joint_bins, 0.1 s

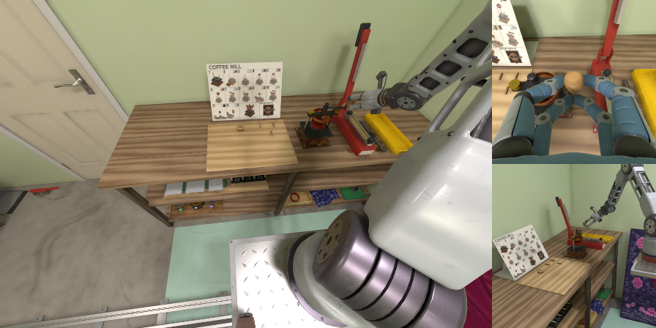R joints 42 37 110 -76 -32 133, 776 -348 247, 76 0 -65, 1 -100 0, 24, tips 18 -20 146, 18 20 146, -18 6 146, -18 -5 146. Torso joints 550. Base. Head -6 54. Camera 195 183 672, 58 -6 -81, -10 -99 0

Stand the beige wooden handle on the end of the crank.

126 130 123 126 130 133 19 128 128 128 128 128 128 128 128 128 128 128 128 128 128 128 128 128 128
